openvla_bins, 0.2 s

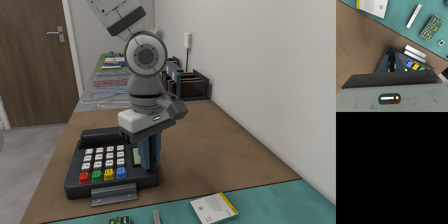R -38 103 456, 0 92 40, -72 28 -64, 18. Base. Camera 339, 0 -92 -40

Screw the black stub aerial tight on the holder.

128 128 128 129 211 164 19 128 128 128
